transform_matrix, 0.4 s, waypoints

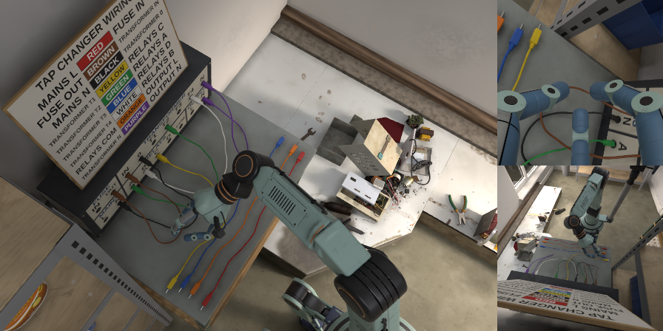R 525 47 139, 32 69 -65, 93 -10 36, 25, tips 0 -21 147, 17 10 146, -17 11 147. Base. Camera 298 244 1246, 16 -36 -92, -84 -54 7
matrix: -0.180 0.929 0.325 0.525 0.716 -0.103 0.690 0.047 0.674 0.357 -0.647 0.139; gripper: 0.025; thumb: 0.000 -0.021 0.147; index: 0.017 0.010 0.146; middle: -0.017 0.011 0.147
base: 0.000 0.000 0.000

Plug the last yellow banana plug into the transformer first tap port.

matrix: -0.511 0.859 -0.009 0.490 0.615 0.374 0.695 0.103 0.600 0.349 -0.719 0.078; gripper: 0.024
